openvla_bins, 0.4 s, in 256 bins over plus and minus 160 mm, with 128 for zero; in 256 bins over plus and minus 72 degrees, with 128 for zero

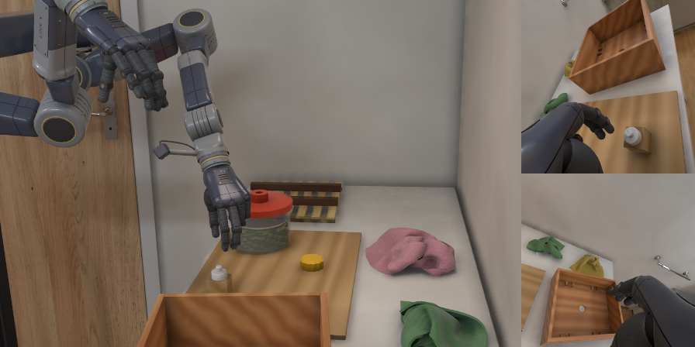R -201 -117 1110, 3 96 28, 85 13 -52, 96, tips 15 -12 123, 21 106 124, 4 106 125, -13 107 122, -28 104 102. L -75 126 1414, 3 96 29, -42 -25 87, 56, tips 16 -12 125, 24 -82 126, 6 -82 125, -10 -40 66, -22 -39 60. Base. Camera 639, -3 -96 -28

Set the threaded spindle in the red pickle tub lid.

128 128 128 128 128 128 255 128 128 128 128 128 128 128 128 128 128 128 128 128 128 128 121 151 107 126 106 121 147 128 128 128 128 128 128 128 128 128 128 128 128 128 128 128 128 128 128
